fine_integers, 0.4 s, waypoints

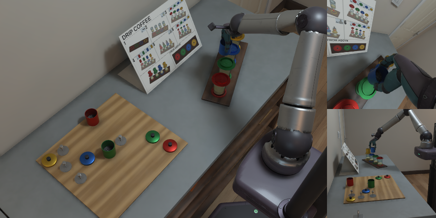R 543 -377 1054, 0 0 -100, 65 -76 0, 47, tips 15 12 124, 23 74 126, 6 74 125, -10 43 56, -22 42 51. Base. Camera -35 720 2180, 39 -46 -80, -76 -65 0
54289,-37711,105368,-29484,-10840,1,4686,1462,1203,12446,2337,7413,12555,593,7365,12523,-1046,4254,5570,-2210,4198,5084,0,0,0

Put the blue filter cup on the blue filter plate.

55144,-45912,103753,-29917,-9632,-21,3232,1538,2720,12319,2266,6724,12433,555,6529,12311,-1021,4244,5575,-2158,4152,5122,-14,-9,1
